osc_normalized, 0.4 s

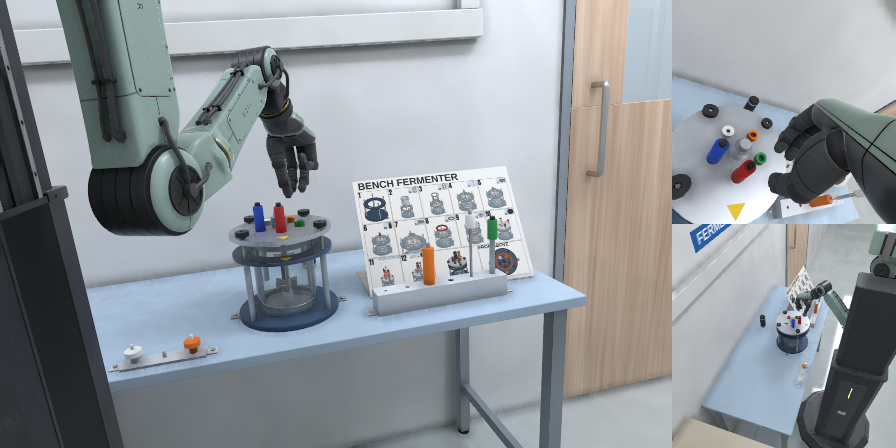R 268 385 298, 2 3 -100, 49 87 4, 29, tips 19 32 148, 31 80 150, 9 80 150, -13 49 79. Base. Camera 195 -532 439, 17 96 -24, 98 -19 -8

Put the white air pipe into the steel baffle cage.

[0.547, -0.069, -0.060, -0.013, 0.009, 0.002, 0.49, 0.000, 0.000, 0.000, 0.000, 0.000, 0.000, 0.000, 0.000, 0.000, 0.000, 0.000, 0.000, 0.000, 0.000, 0.000]
